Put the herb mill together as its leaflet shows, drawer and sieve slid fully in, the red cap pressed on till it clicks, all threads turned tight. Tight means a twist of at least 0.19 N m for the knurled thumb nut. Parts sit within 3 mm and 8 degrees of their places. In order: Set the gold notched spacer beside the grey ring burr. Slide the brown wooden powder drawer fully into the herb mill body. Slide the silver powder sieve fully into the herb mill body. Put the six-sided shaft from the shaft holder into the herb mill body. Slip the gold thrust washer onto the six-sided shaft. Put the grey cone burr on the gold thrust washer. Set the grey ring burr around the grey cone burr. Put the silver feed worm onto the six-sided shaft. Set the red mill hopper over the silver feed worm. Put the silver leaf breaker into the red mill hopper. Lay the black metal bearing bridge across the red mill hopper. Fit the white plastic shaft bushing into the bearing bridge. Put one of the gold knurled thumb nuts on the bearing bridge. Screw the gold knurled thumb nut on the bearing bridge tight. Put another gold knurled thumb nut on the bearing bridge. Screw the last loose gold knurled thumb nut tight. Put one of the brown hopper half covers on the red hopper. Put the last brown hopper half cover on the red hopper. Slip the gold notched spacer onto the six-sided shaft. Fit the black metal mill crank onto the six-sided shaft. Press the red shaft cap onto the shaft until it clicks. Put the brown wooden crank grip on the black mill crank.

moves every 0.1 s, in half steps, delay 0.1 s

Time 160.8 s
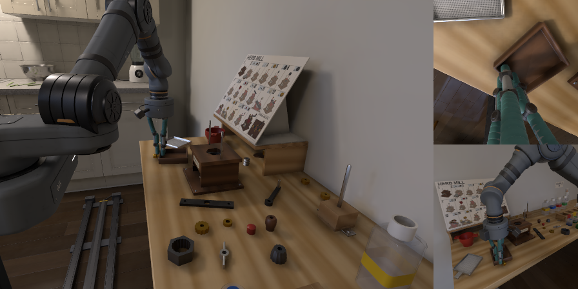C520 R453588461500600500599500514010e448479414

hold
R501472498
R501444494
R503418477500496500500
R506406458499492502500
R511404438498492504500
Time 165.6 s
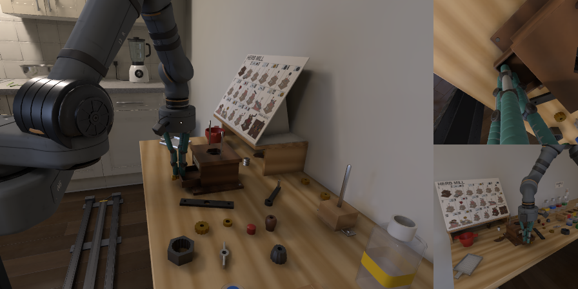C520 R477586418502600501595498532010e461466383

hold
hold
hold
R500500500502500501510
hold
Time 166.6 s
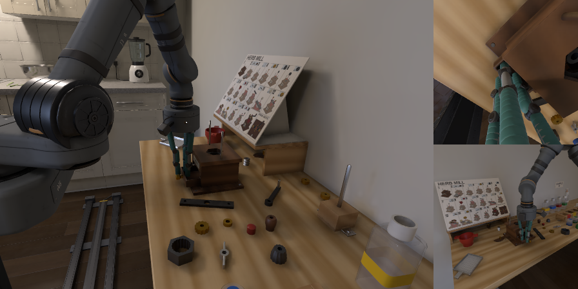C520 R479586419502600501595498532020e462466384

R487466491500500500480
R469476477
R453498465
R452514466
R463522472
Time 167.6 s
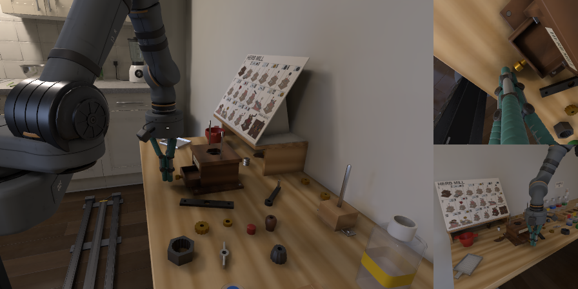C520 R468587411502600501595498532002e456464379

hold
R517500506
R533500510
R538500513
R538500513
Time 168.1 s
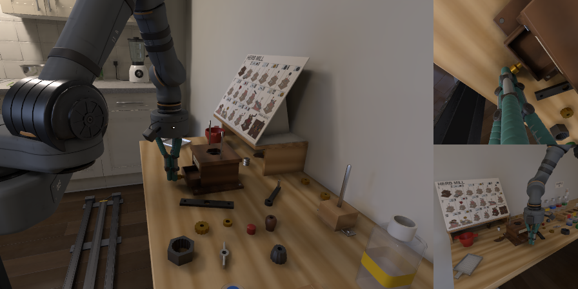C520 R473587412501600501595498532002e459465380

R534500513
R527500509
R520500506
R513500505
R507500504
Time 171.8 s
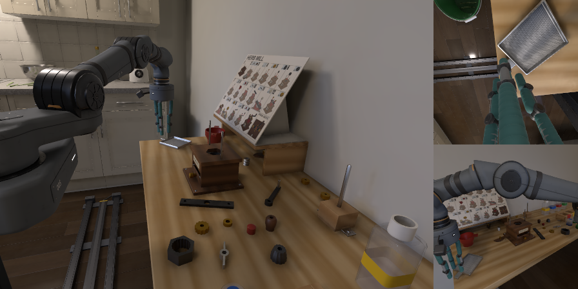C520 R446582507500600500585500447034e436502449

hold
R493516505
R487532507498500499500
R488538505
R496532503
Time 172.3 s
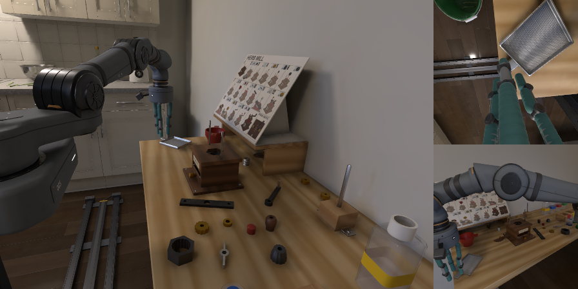C520 R444586508500600500585500447034e435505450

R502516501
hold
R499500502
hold
R501500498501500498466
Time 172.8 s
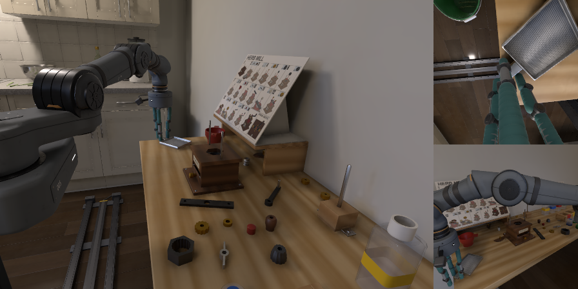C520 R444590508500600499585499447034e434507451

hold
hold
hold
hold
hold
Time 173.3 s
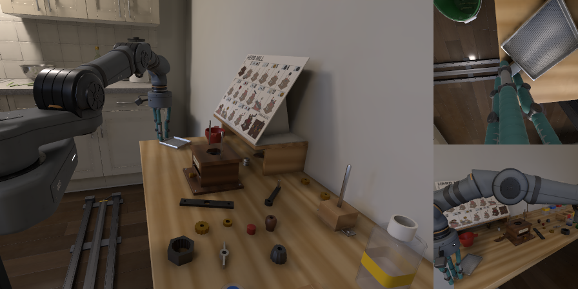C520 R444590508501600500585499447024e434506451

hold
hold
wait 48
R500496500
R500476500
R501452494500498500500
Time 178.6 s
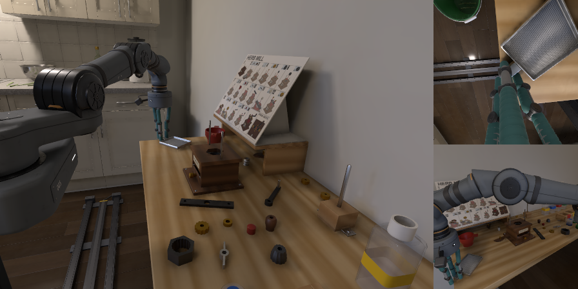C520 R444590508501600500585499447024e434506451

R502436465500492500500
R507432434500484500500
R512430412499480502500e528408420
R512434403496478503500e526418414
R510436402495478502500e520422413
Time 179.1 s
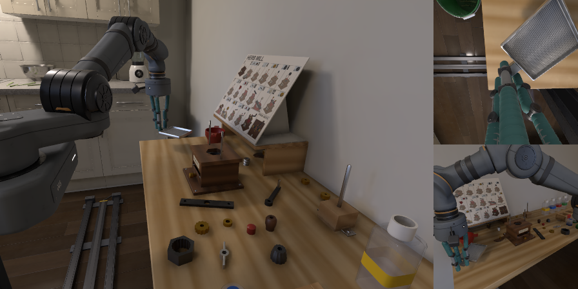C520 R445574496501600502590500456024e438488438

R510436402496478500500e515428413
R511436400496478500500
R511438400497478501500
R512444398497476501500
R512452394496476500500
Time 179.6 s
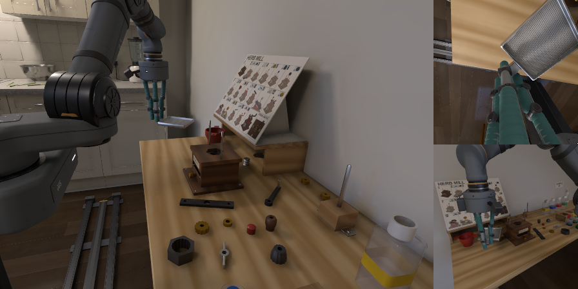C520 R448557470501600502597499475024e443468412

R512466389496476500500
R511478387496478500500
R513488383497478501500
R513494383496478503500
R514500386496476500500
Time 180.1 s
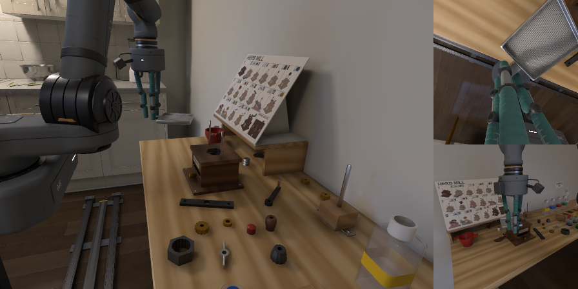C520 R451548440501600502600499497024e445456383

R513508387496476500500
R511530395497474501500
R511556409497472501500
R509586439497472501500
R505602469498474499500
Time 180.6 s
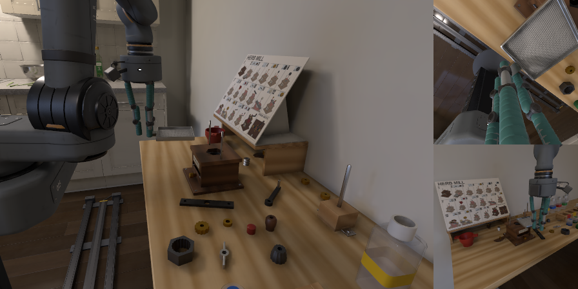C520 R454555411501600501598499521024e446452360

R501598489498480499500
R501584498500484500500
R501560498502488501500e511528539
R500536500503492499500e504518518
R500514500e501508507
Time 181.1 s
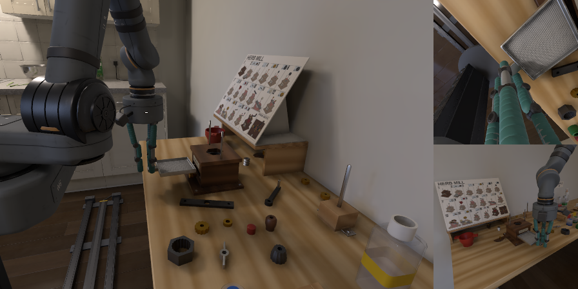C520 R455579407500600499592500539024e449457373

R499504502e500502500
hold
hold
hold
hold
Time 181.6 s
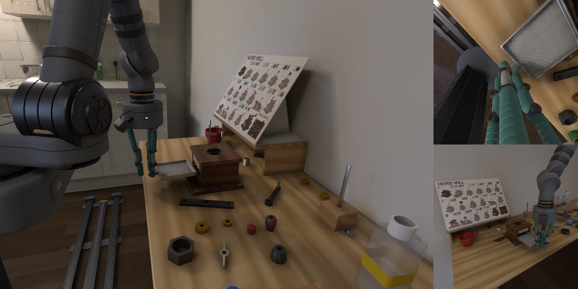C520 R455581407500600500592500540024e449458374

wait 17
R506502501
R511502501
R514502503
R513500505
R510494503
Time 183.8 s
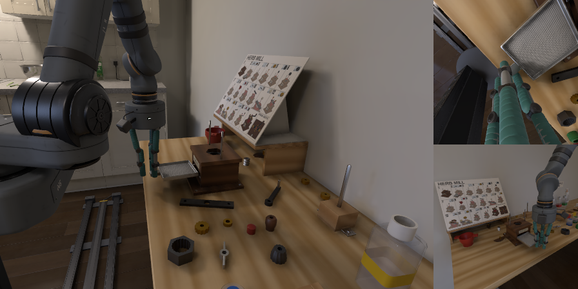C520 R457581407500600500592500540024e450458375

R504490500
R502494496
R505498491
R507500486
R506500483
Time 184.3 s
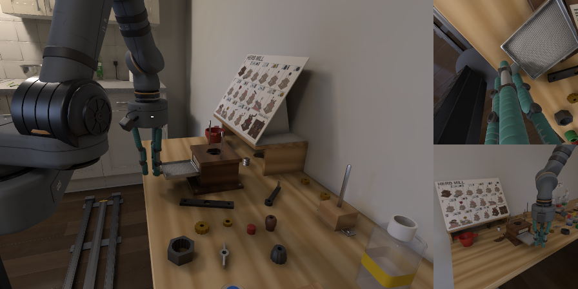C520 R458580407500600500592500540024e450458373

R504500488
hold
hold
R502500501
R506500501
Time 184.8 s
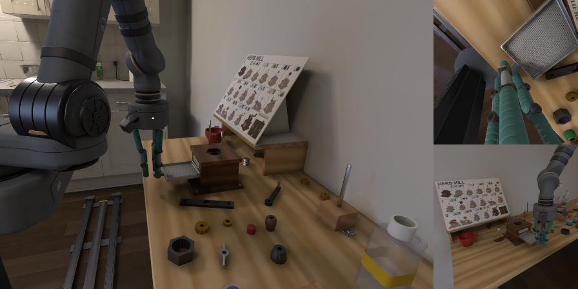C520 R459580405500600500592500540024e451458371

R508498502
R508498502
R506500501
hold
hold
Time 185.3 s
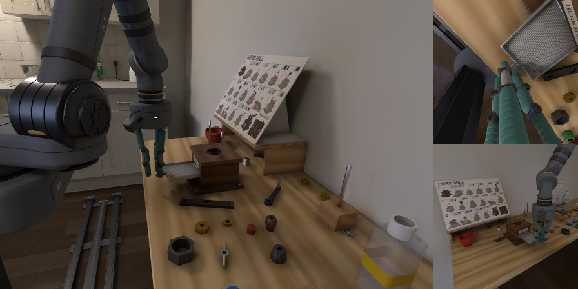C520 R461580405500600500591500541024e452458372

hold
R506502510498508499500
R514502521498514499500
R524504524498512499500
R529502522501508498500
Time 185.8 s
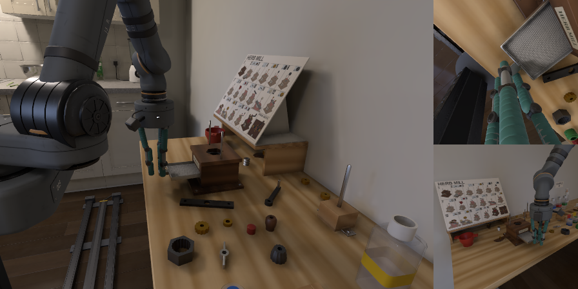C520 R463580408501600499594500535024e452459374

R538502517
R545500517
R549500518500500500500
R547500518
R540500514
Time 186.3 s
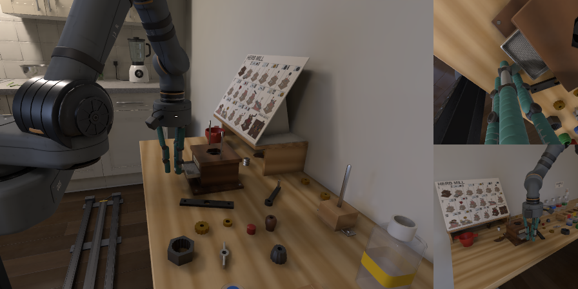C520 R474580413500600499595500532024e458461378

R532500512
R519500507
hold
R500500500
hold
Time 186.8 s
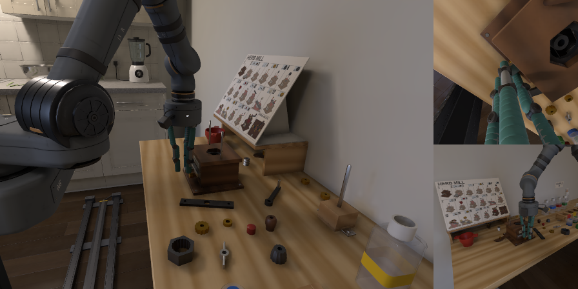C520 R480581415501600499595500532024e462463380

R500500500500500500510
R500500500500500500509
hold
hold
hold
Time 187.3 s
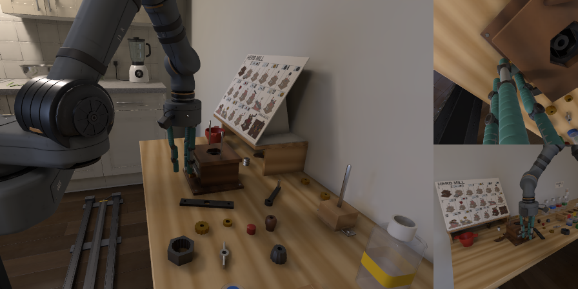C520 R480581415501600499595499532033e462463380

hold
R485500494
R469500491502500501500
R467502490
R475502492
R487500495
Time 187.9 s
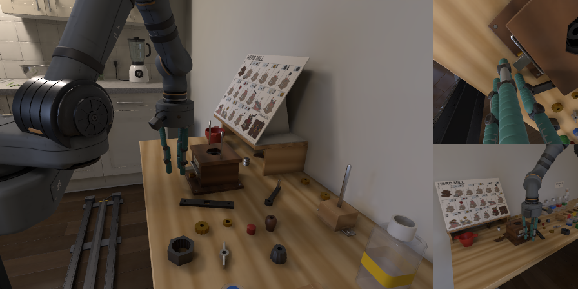C520 R474581413501600500595499532033e459462378

hold
hold
R500502500499500502467
hold
R500500500
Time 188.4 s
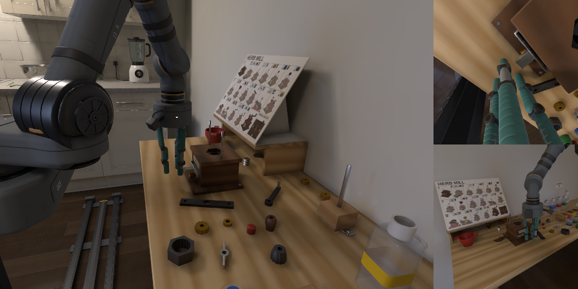C520 R473581412500600500595500532031e458461378

hold
hold
hold
hold
hold
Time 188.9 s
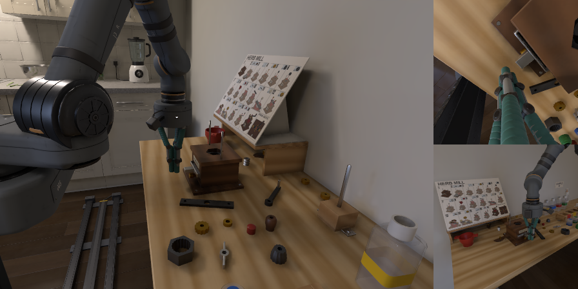C520 R473581412500600500595500532002e458461378

R502500501
R513504505
R523506507
R524504510
R519502507
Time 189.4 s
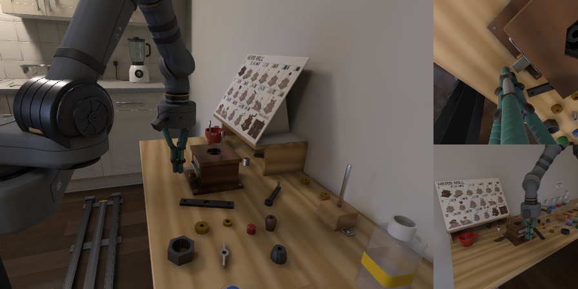C520 R476582414500600500595501532002e460462379

R513500505
R512500504
hold
hold
R485486494
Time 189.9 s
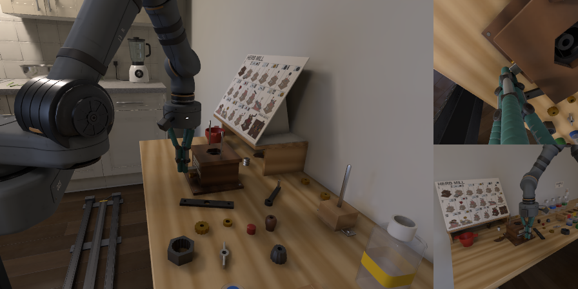C520 R479582415500600500595500532002e462463380

R470468489
R474440484500508500500
R495418484500518500523
R531412480501540498500
R560416475501558498500
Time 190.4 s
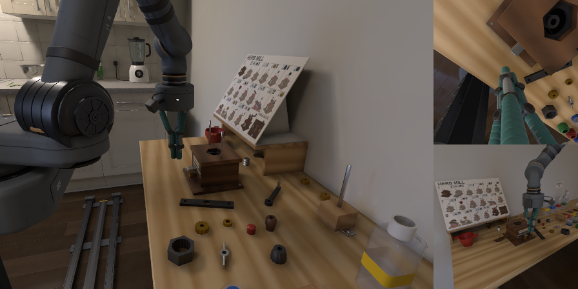C520 R476567411501600501597498523006e456457371

R573414472503566499500
R575416471502568496500
R575420471502568496500
R577424472502568496500
R583436471502568496500
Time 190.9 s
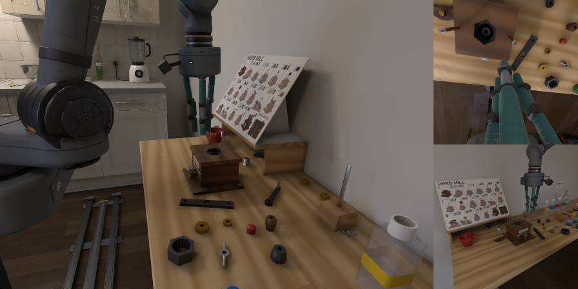C520 R495544404505600503593496463025e455454359

R589448467503570495500
R597466464505568496500
R602480463506568496500
R607492458507568495500
R610498457507568495500
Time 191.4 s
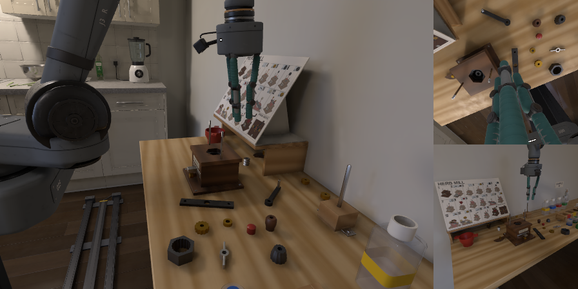C520 R520534395509600503552497414025e464455359

R609504459507568495500
R610510460507568495500
R609518459510566494500
R606526460510566494500
R606534460513568493500
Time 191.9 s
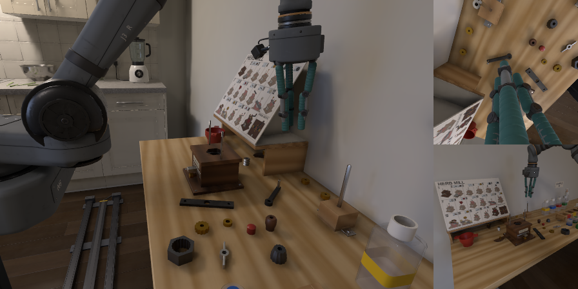C520 R549536384514599503491504400025e481463361

R602538463513566493500
R597538464512560495500
R584536469510552494500
R563528478507540495500
R540516487505526496500
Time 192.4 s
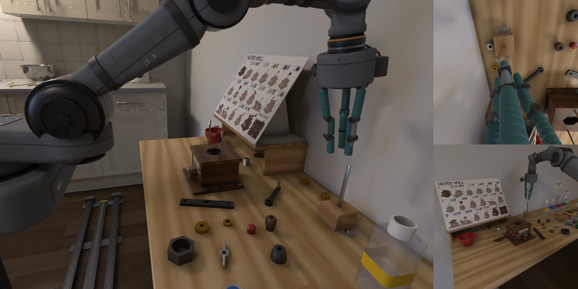C520 R573546374519598503441514421025e500479360

R521506495502512496500
hold
hold
hold
R501514498500498500500
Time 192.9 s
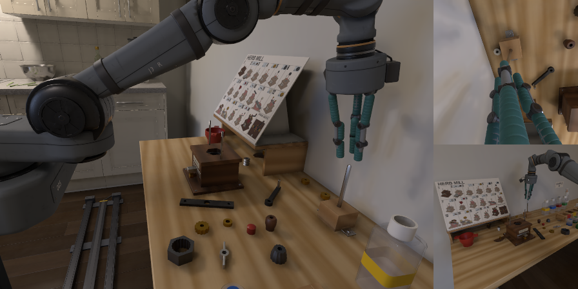C520 R576547373521598503435516426025e504485361

R502530496
R504534497
R506530501e504510493
R505526503
R506522501
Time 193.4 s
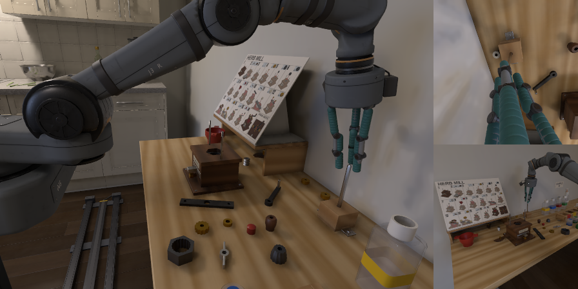C520 R577555373520598503435516425025e504485360

R504512502
R502504501
hold
hold
R500500500500500500475
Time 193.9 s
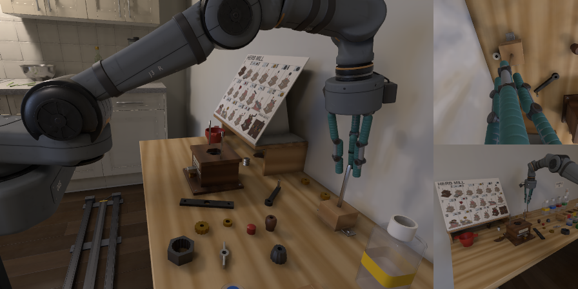C520 R578557373520598503435516425025e505487359

hold
hold
hold
hold
hold
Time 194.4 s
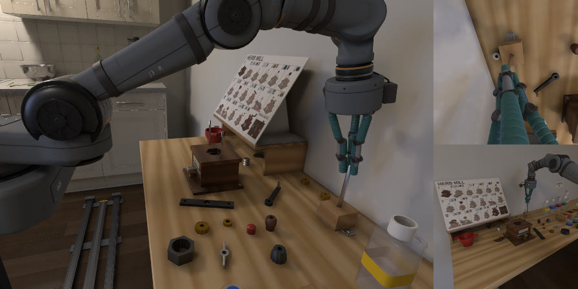C520 R578557373520598503435516425009e505487359

hold
hold
hold
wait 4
R504500500
hold
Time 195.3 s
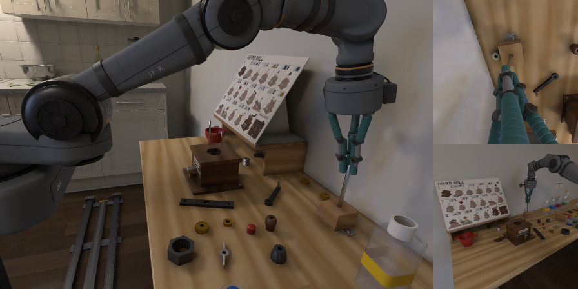C520 R578557373520598503435515425008e505487359

hold
R502498501
R502488501e495482497
R502472501e496468498
R504456500e498458499
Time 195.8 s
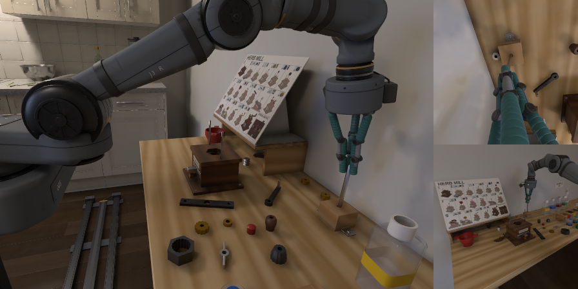C520 R578556373520598503435515425008e505486359

R504452500e498452499
R504454502e496450498
R504464502e497456496
R500480500
hold
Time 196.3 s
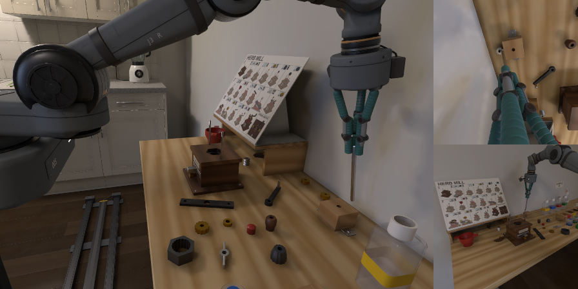C520 R578545373521598503435516425007e505474359

hold
hold
hold
R505510512501500498500
R511522522
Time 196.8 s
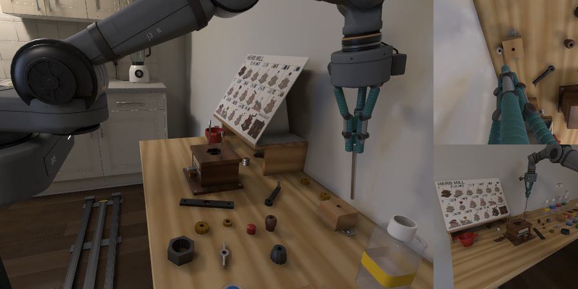C520 R578544373520598503435516425007e505474359

R512532520
R513534509
R510530503
R506526501
R504514502
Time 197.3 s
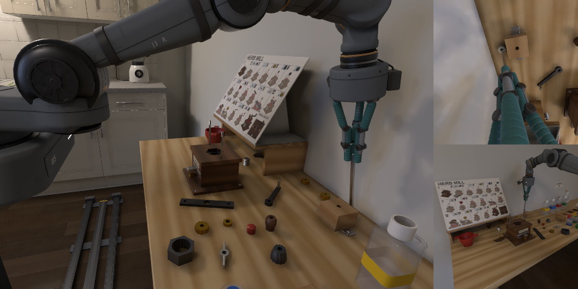C520 R581552377521598503435516425007e508479362

hold
R500500500
hold
hold
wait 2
R498498499
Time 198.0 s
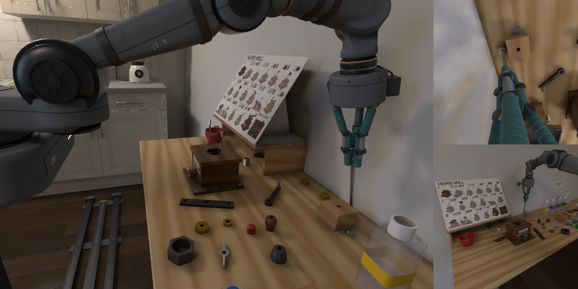C520 R581554377521598503436517425007e508480362

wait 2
R500500500
hold
R502504501
R502510501
R504514502
